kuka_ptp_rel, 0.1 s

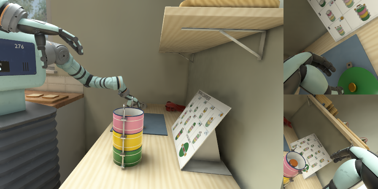R joints 66 56 -38 136 81 -75 65, 382 -26 1268, 27 32 -91, 58 70 42, 81, tips 13 -10 103, 20 89 104, 5 90 105. L joints -11 57 2 118 53 -96 95, 351 484 972, 0 0 -100, -70 -71 0, 34, tips 13 -16 104, 20 -63 105, 5 -63 105. Torso joints 375. Base. Camera 768 -348 1259, -39 90 -19, 91 41 4

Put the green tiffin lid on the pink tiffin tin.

L: PTP_REL {A1 0.02, A2 -0.29, A3 -0.33, A4 -0.25, A5 -0.58, A6 0.38, A7 -0.12}
